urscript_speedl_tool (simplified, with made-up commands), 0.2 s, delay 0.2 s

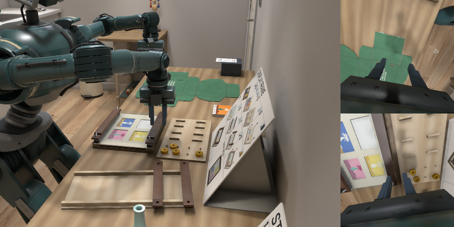R -40 494 1063, 0 100 0, 99 0 -11, 29. L -83 433 1493, 0 100 0, -99 0 17, 60. Base. Camera 588, 0 40 92, 100 0 0

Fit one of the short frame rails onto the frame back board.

right: speedl(in_tool([-0.226, 0.022, 0.002, -0.01, -0.03, -0.12]), a=5)
right: rq_move(188)
left: speedl(in_tool([0.000, 0.000, 0.000, 0.00, 0.00, 0.00]), a=5)
left: rq_move(116)
set_base([0.000, 0.000, 0.00])
